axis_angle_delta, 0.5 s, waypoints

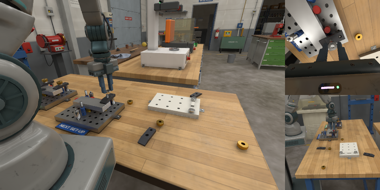R 443 -12 112, 1 -1 -100, 81 -58 1, 25. Base. Camera -71 -238 342, 89 13 -44, 13 -99 -3

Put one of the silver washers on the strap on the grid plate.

position: -0.1 0.5 -0.4; rotation: 0.59 -0.12 0.80 0.8; gripper: 0.0
base: 0.0 0.0 0.0
